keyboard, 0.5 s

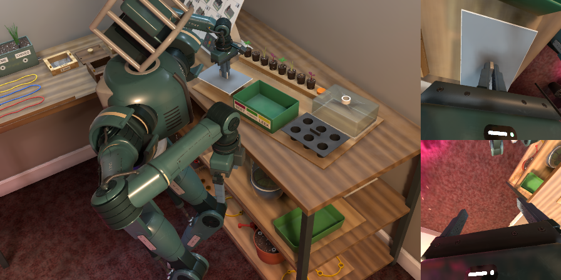R -20 890 823, 0 100 0, 31 0 95, 110. L -17 1102 1615, 0 100 0, -71 0 -71, 7. Base. Camera 1191, -5 67 74, 100 7 0

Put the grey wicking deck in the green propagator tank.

L> d48 r58 s58 e1 x2
